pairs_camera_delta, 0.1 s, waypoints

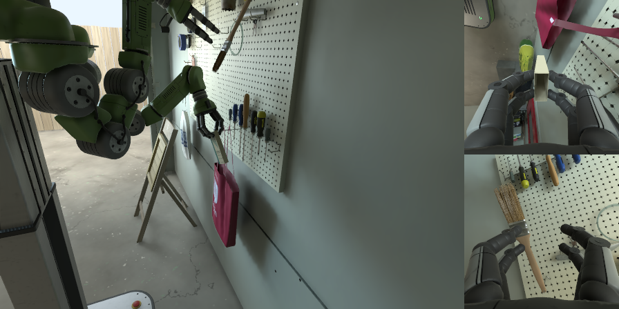R -73 -407 813, 76 39 51, -23 -58 78, 61, tips 18 -39 147, 18 39 147, -18 39 147, -18 -38 147. L -76 -88 1028, 34 93 12, 80 -35 49, 15, tips 18 15 146, 18 -17 146, -18 -17 146, -18 15 146. Camera 1468, 4 -93 -38

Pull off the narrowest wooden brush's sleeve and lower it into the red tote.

R: position x=+5 y=+25 z=-31 rotation rx=-6.3 ry=-2.7 rz=-8.3 grip=+1 thumb thumb_x=+0 thumb_y=+0 thumb_z=+0 index index_x=+0 index_y=+0 index_z=+0 middle middle_x=+0 middle_y=+0 middle_z=+0 ring ring_x=+0 ring_y=+0 ring_z=+0 | L: position x=-4 y=+5 z=+3 rotation rx=+0.1 ry=+0.0 rz=+0.0 grip=-14 thumb thumb_x=+0 thumb_y=-14 thumb_z=-6 index index_x=+0 index_y=+19 index_z=-8 middle middle_x=+0 middle_y=+18 middle_z=-8 ring ring_x=+0 ring_y=-19 ring_z=-8
